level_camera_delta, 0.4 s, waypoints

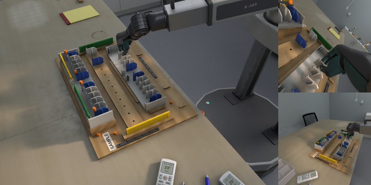R -80 701 929, -2 100 4, -57 -4 82, 3, tips 16 40 122, 24 60 122, 7 57 123, -8 30 67, -17 31 59. Base. Camera 774, -1 73 69, 100 1 0

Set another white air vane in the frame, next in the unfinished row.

R499506501500500500497t499504499i500499500m500496498r500500499l501500501 B500500500
